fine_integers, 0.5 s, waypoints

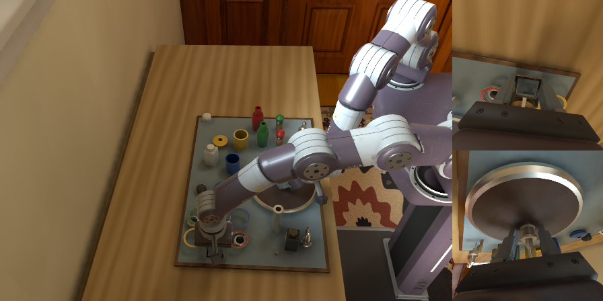R 389 15 851, 39 -40 -83, 71 70 -1, 42. L 593 261 838, 0 0 -100, 100 -2 0, 48. Base. Camera 506 795 1873, 5 -66 -75, -100 -5 -3
38861,1493,85091,9905,23806,-3123,4201,59327,26148,83769,-22399,-22017,-68,4769,0,0,0

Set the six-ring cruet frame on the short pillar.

36960,3512,89174,9898,23797,-3106,4201,59373,26152,85824,-22376,-22012,-55,3300,3,-10,-3
